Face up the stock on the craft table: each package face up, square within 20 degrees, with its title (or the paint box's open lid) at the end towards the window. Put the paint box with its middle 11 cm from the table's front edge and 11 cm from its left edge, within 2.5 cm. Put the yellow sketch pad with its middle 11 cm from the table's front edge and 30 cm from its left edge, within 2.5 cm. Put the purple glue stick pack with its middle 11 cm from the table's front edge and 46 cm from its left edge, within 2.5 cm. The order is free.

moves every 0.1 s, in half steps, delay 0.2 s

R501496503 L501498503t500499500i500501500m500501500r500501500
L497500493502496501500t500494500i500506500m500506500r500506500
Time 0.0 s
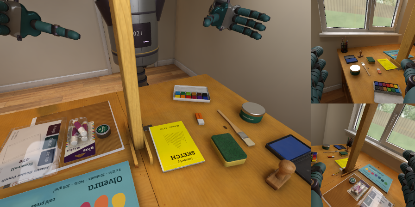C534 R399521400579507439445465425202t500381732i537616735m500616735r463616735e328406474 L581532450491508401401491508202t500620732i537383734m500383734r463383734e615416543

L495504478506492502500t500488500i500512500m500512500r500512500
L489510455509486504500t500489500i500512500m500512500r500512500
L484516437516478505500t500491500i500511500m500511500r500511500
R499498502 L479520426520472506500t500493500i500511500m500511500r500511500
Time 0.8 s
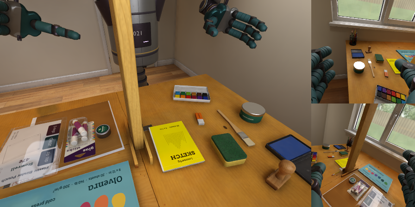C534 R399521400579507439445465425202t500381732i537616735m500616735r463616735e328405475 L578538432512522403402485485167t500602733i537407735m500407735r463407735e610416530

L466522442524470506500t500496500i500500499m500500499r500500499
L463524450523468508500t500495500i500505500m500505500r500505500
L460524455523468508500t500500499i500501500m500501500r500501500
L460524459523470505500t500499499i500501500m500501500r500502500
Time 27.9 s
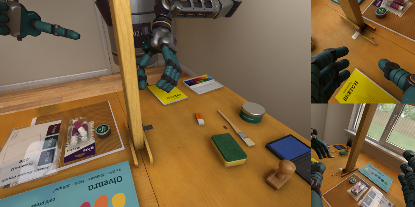C534 R399521400579507439445465425202t500381732i537616735m500616735r463616735e328405475 L489577405485574435414522545081t500557732i537448735m500448735r463448735e600515523

L388482482502470504500
L392484472502470504500
L396486461503472502500
L404488454501474503500
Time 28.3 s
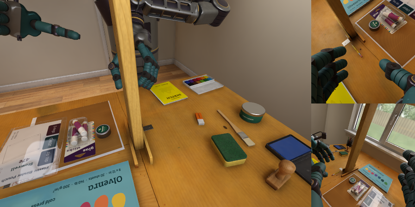C534 R399521400579507439444465425202t500381732i537616735m500616735r463616735e328405474 L467573402496576435405518527087t500559732i537444735m500444735r463443735e577523500

L409490445501474503500e372488421
L414492437499476504500e382464421
R503496502 L419492426499476504500e393434418
L425494420499478504500e402408419
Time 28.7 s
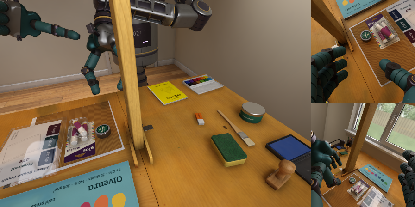C534 R399521400579507439444465425202t500381732i537616735m500616735r463616735e328405475 L448572392508579439402516508088t500559732i537444735m500444735r463443735e549525482

L433494416498480506500e410390425
L438496412498484506500e412390438
L450500415498486506500e416400453
L463504421498490506500e429424470
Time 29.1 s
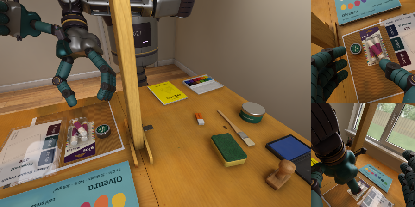C534 R399521400579507439444465425202t500381732i537616735m500616735r463616735e328405475 L433573375517580443402514490088t500559732i537444735m500444735r463443735e526507465

L483510439498494506500e455452485
L498512456e481470492
L505508477e501482496
L505500492e508492498
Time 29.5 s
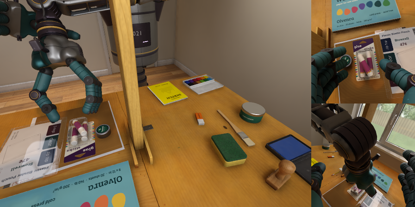C534 R399521400579507439444465425202t500381732i537616735m500616735r463616735e328405475 L426576360522581446403514481088t500559732i537444735m500444735r463443735e508490457

hold
R499496504
hold
L502504501499502502500
